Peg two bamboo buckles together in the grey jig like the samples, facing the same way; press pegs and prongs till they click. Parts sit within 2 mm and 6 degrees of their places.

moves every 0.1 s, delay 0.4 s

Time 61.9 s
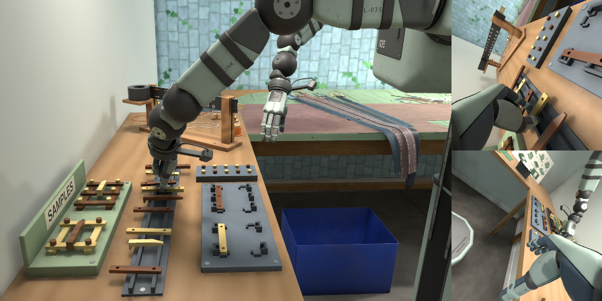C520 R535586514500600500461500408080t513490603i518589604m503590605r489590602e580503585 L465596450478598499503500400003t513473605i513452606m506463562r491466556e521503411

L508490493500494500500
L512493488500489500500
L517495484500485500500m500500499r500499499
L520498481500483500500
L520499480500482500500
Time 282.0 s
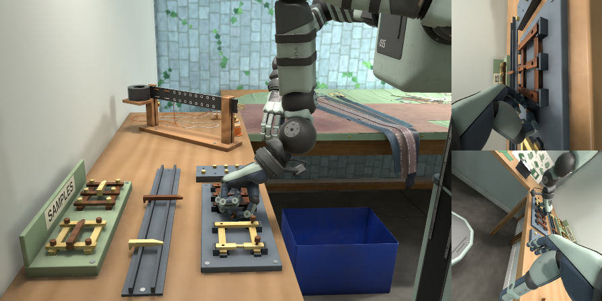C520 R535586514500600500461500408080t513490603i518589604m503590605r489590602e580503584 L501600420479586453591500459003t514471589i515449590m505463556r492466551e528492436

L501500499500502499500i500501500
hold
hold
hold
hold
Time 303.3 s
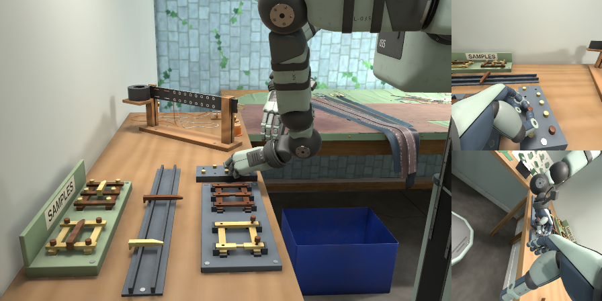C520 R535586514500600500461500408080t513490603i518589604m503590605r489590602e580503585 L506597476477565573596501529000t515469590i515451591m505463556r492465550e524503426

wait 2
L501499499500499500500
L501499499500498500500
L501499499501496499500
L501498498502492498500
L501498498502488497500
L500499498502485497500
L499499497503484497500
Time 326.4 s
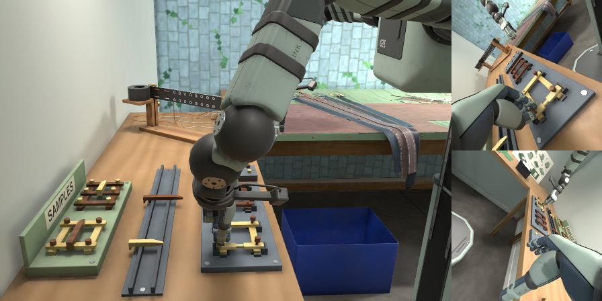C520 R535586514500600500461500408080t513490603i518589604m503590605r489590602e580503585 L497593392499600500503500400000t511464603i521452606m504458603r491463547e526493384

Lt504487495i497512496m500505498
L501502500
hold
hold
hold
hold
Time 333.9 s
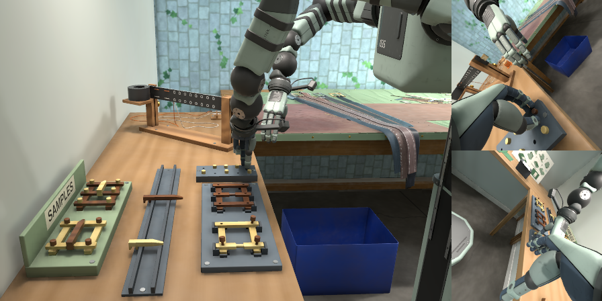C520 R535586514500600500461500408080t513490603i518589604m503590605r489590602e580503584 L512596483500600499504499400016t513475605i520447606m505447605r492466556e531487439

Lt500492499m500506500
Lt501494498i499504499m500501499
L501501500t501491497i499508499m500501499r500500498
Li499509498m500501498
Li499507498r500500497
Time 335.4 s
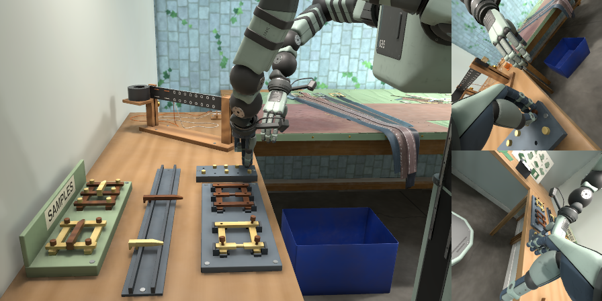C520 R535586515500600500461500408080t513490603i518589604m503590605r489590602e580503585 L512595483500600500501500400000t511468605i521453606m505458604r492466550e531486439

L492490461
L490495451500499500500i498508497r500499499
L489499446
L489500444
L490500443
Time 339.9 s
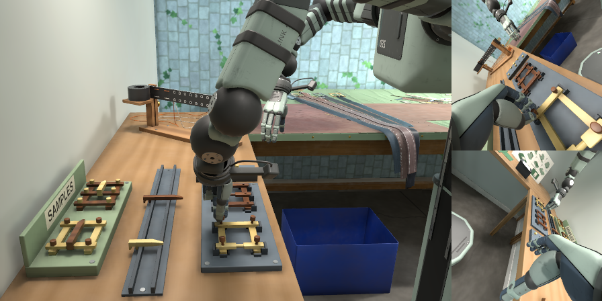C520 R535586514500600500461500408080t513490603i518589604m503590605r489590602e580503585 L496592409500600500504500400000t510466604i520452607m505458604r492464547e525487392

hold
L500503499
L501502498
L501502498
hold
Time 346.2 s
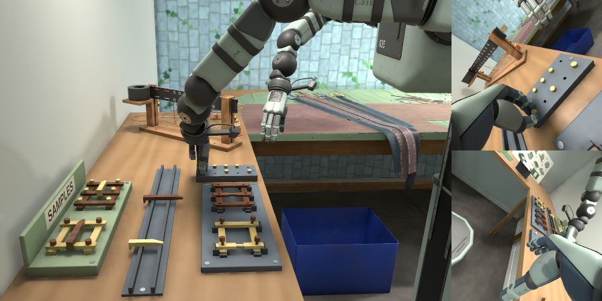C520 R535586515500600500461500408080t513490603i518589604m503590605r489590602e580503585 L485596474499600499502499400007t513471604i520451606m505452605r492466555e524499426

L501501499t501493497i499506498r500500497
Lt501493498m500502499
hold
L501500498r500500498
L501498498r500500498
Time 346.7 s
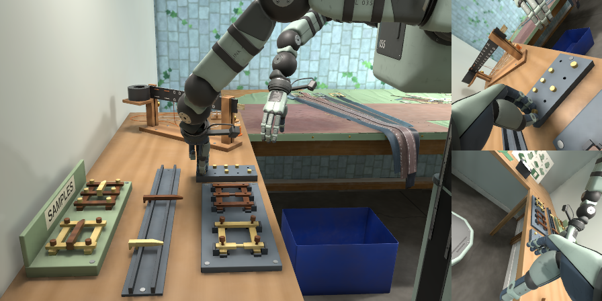C520 R535586514500600500461500408080t513490603i518589604m503590605r489590602e580503585 L485596474499600499502499400002t512469604i520452606m505456604r492466555e524499426

L501496499t503494498i498506498r500500498
L501490500
L502484499i498507498r500499498
L502480498
L504479495
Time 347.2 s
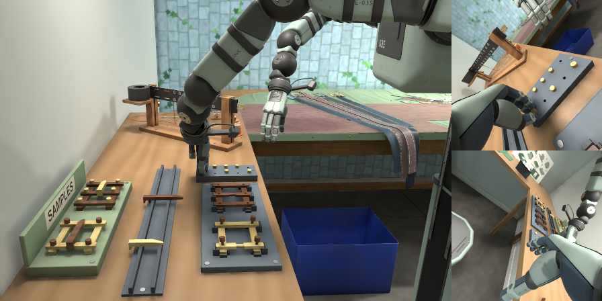C520 R535586514500600500461500408080t513490603i518589604m503590605r489590602e580503585 L485596474499600499502499400001t512468604i521452606m505457604r492466551e524499426

L510483485
L516487473t503496499r500499499
L523493462i499506498m500499501
L527497455t503497500r500500501
L528500452t502496499
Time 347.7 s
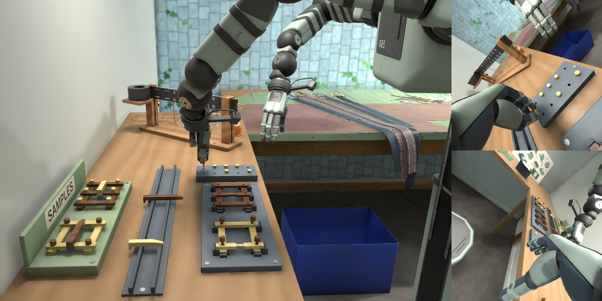C520 R535586515500600500461500408080t513490603i518589604m503590605r489590602e580503585 L485587472499600499502499400001t512468604i520452606m505457604r492465549e525491426

L528500452500499500500t502495499
L527502454t502494498m500501500
L526505456t502493498i498506498m500501499r500500499
L521507463
L516509472t502494498
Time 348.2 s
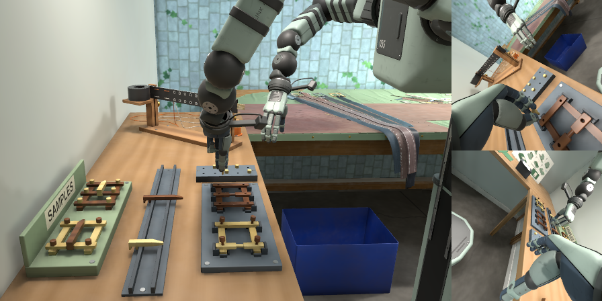C520 R535586514500600500461500408080t513490603i518589604m503590605r489590602e580503585 L498585451499600500502500400002t513469605i520452606m505457604r492465549e527480419

L511509483500499500500
L506507491
hold
L501501499
hold
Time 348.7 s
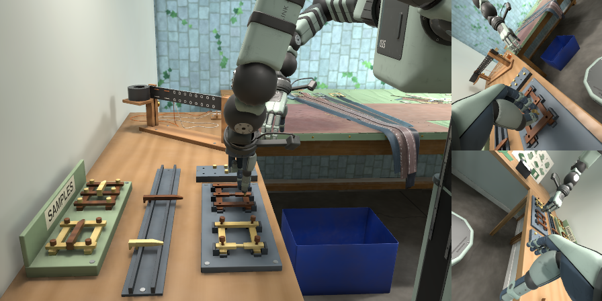C520 R535586514500600500461500408080t513490603i518589604m503590605r489590602e580503585 L508589432499600500503500400001t512468604i520452606m505458603r492465549e526478409

hold
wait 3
Lt501494498i499506498
L501501499
L501502499
L501502499t501496499i499505499m500499501
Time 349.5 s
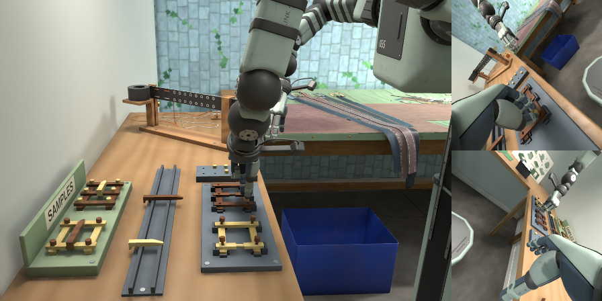C520 R535586514500600500461500408080t513490603i518589604m503590605r489590602e580503585 L509590430499600500504500400001t513469604i520452606m505458603r492465549e525480407

L501502499r500500501
Li499505498
L501501498
hold
hold
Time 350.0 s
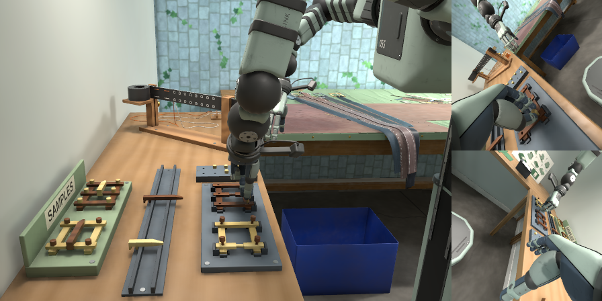C520 R535586514500600500461500408080t513490603i518589604m503590605r489590602e580503585 L509591430499600500504500400001t512468604i520452606m505457604r492465549e525480407

hold
Lt502492498i499506498m500502499
Lt502490497i499507498r500500499
L501501498t502490496i498508497m500503498r500500498
Lt502493498i498507498m500501500
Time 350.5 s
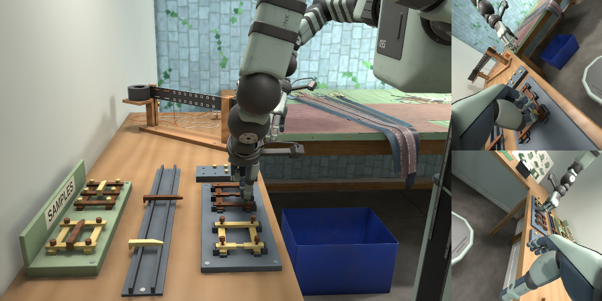C520 R535586514500600500461500408080t513490603i518589604m503590605r489590602e580503585 L509591430499600500504500400001t511468604i520452606m505457604r492465550e525481407

L501501498t502495499r500499499
L501501498t503493498m500501500
Lt503491497i498508497m500502499
Lt503490496r500500499
Lt503488495i498510496m499503498
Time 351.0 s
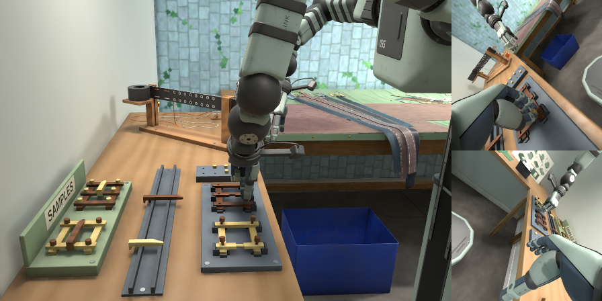C520 R535586514500600500461500408080t513490603i518589604m503590605r489590602e580503585 L509592430499600500504500400000t511467604i520452606m505458604r492465548e525481407

Lt503487495m499504498
Lt503487495i497511496
Lm500504498
L501501498t504487495
L501502498
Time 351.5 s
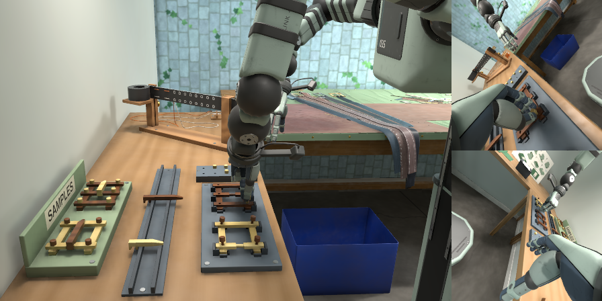C520 R535586514500600500461500408080t513490603i518589604m503590605r489590602e580503585 L509592430499600500504500400000t511466603i521452606m505458604r492464547e525481407

L501504498
L500504498
L500504498
hold
hold
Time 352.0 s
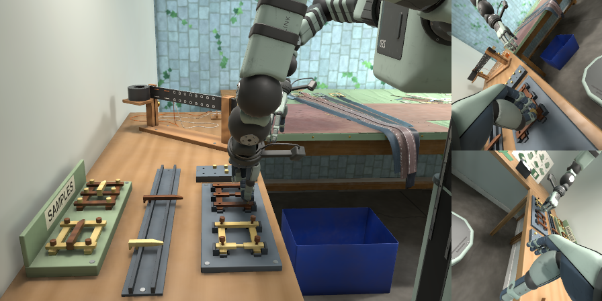C520 R535586515500600500461500408080t513490603i518589604m503590605r489590602e580503585 L509592430499600500504500400000t511466603i520452606m505459603r492464547e525481407

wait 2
Lt502493498i499506498m500502499
Lt500499500i500501500m500501500
Lt500501500i500499500m500499500
hold
Lt500500499i499499500m500499500
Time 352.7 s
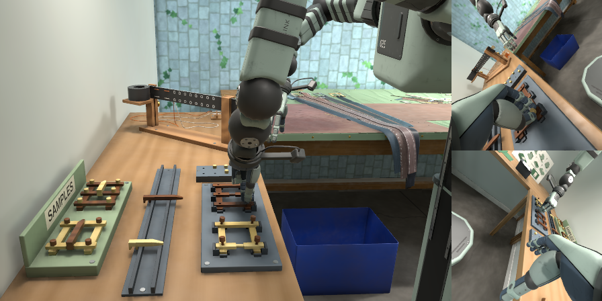C520 R535586515500600500461500408080t513490603i518589604m503590605r489590602e580503585 L509593430499600500504500400000t511466603i520451606m505459604r492464547e525482406

Lt500501500m500498500
Lt500504500i499496499m500495500
Lt501508501i499495499m500491501r500501504
Li500496498m500492501
Lt502504500i500499499m500494501r500501504
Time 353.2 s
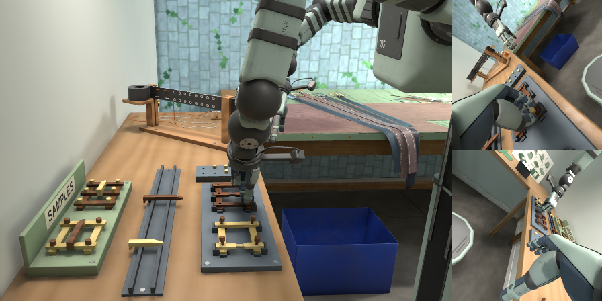C520 R535586514500600500461500408080t513490603i518589604m503590605r489590602e580503585 L509593429499600500504500400002t511468603i520449607m505457604r492464547e524483406

L501498499i501501500r500501505
L501493499t501500500
L501490501i500501500r500501503
L499488504i500501500r500500502
L497489512r500500501
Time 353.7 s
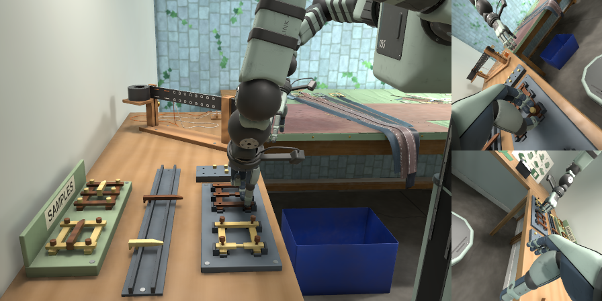C520 R535586514500600500461500408080t513490603i518589604m503590605r489590602e580503585 L509593429499600500504500400016t512475604i520445605m505448605r492465551e524483406

L492492524
L489496536
L486498542
L486499544500501500500
L486500545
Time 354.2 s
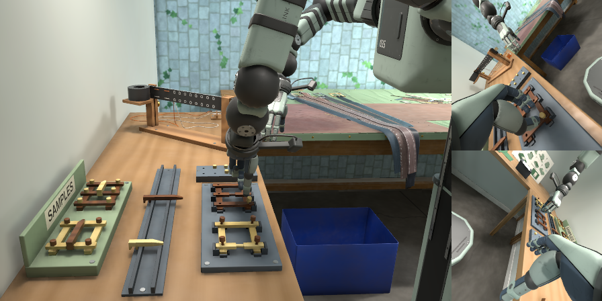C520 R535586514500600500461500408080t513490603i518589604m503590605r489590602e580503585 L508588433499600500504500400016t513475604i520446605m505447605r492466555e526479408

L486500545500500500500
L485499544
L485500543
L486503542
L488505537501500500500
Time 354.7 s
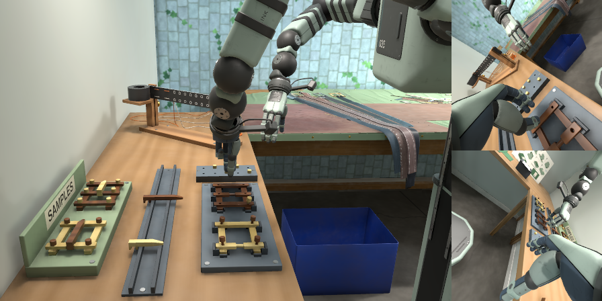C520 R535586515500600500461500408080t513490603i518589604m503590605r489590602e580503585 L500588456499600499503499400016t513475604i520446605m505447605r492466555e527480420

L491508529
L494508519
L497507510500500500500
L499505503
L501502500
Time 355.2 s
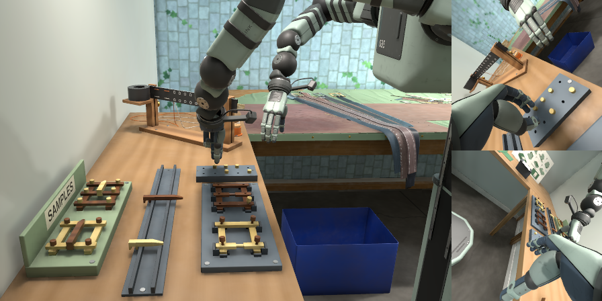C520 R535586515500600500461500408080t513490603i518589604m503590605r489590602e580503585 L493590478500600499503499400016t513475604i520446605m505447605r492466555e527488430

hold
hold
hold
hold
hold
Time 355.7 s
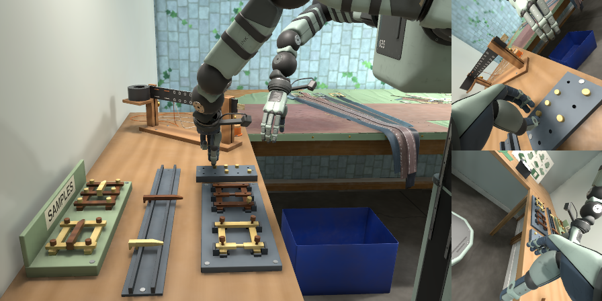C520 R535586514500600500461500408080t513490603i518589604m503590605r489590602e580503585 L491593483500600499503499400016t513475604i520446605m505447605r492466555e527493433

hold
L501500499
L501503499
L501506499
L501507499
L501506499
L501504499
L501501499
hold
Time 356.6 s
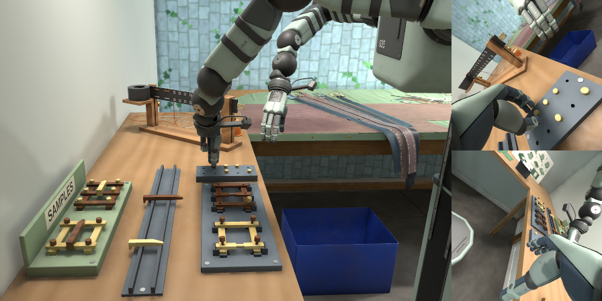C520 R535586514500600500461500408080t513490603i518589604m503590605r489590602e580503585 L491595483500600499503499400016t513475604i520446605m505447605r492466555e527495433

hold
Lt500498500i500503500m500503500
L501501498501501500500t500496500i500505500m500504500
Li500505500m500504500
L501501498500501500500t500496500i500506500m500505500
Lt500496500i500506500m500504500
Lt500496500i500506499m500505500
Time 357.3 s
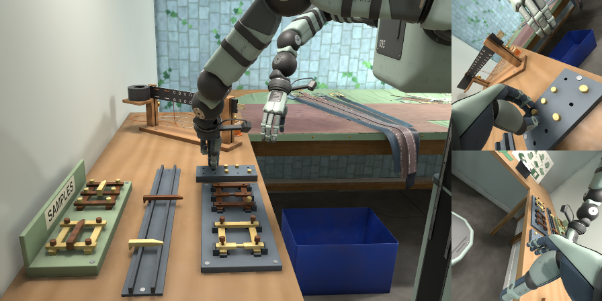C520 R535586514500600500461500408080t513490603i518589604m503590605r489590602e580503585 L491596483500600500503500400014t513474604i520448605m505448605r492466555e526497433

Lt500501500i499501499m500505500
Lt500498499i499503499m500500499
Lt501493498i498505499m500500499r500500499
Lt501492498i499506498m500500499r500500497
hold
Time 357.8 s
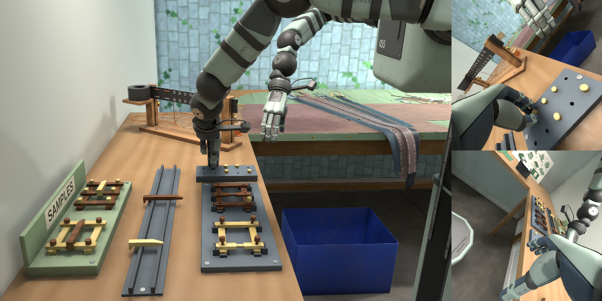C520 R535586515500600500461500408080t513490603i518589604m503590605r489590602e580503585 L491596483500600500502500400004t513471605i521453606m505455605r492466555e526497432

Li499506498
L502500498r500500498
L502499498t502494498r500500498
L502495499
L501487499r500500498
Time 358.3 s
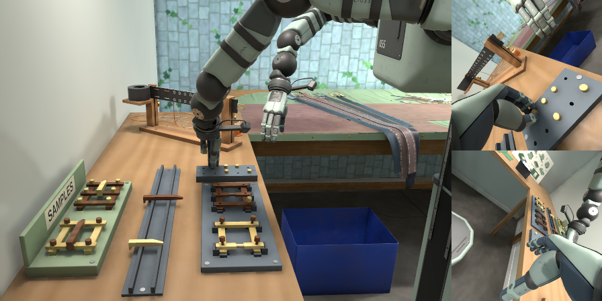C520 R535586514500600500461500408080t513490603i518589604m503590605r489590602e580503585 L491596483500600500502500400001t512469604i521453606m505456604r492466553e526497432

L501481498t503495499i498507498
L502479497t503496499r500499498
L505480491t503498500i498506498m500499500r500499499
L509484480r500499500
L514490468r500500501
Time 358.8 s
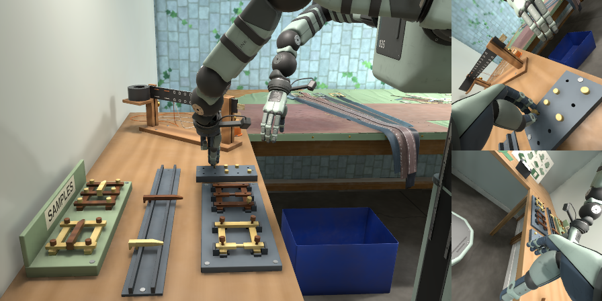C520 R535586514500600500461500408080t513490603i518589604m503590605r489590602e580503585 L491593483500600500502500400001t511468604i521453606m505456604r492466550e527495432

L517495460r500500502
L520498456
L520500454500499500500t503495498i499504498
L520501455
L519503457
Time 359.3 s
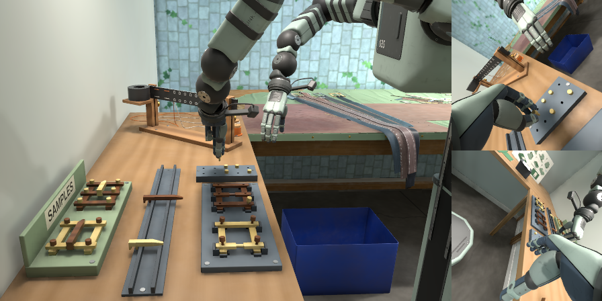C520 R535586515500600500461500408080t513490603i518589604m503590605r489590602e580503585 L495585473500600500502500400003t512470605i521454606m505456604r492465549e528484429

L517505461
L514509469
L510510478499500500500
L506508488
L503505495
